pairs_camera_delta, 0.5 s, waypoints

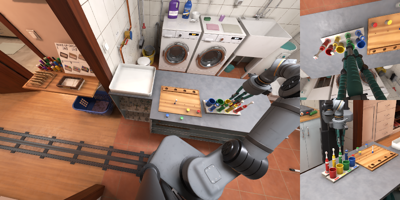R 604 -1 716, 0 49 87, -91 37 -20, 24. Base. Camera 839, 0 -50 -87

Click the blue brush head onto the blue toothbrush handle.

position x=-74 y=-20 z=-5 rotation rx=-0.3 ry=-10.9 rz=-18.7 | base forward=+0 left=+0 turn_left=+0.0
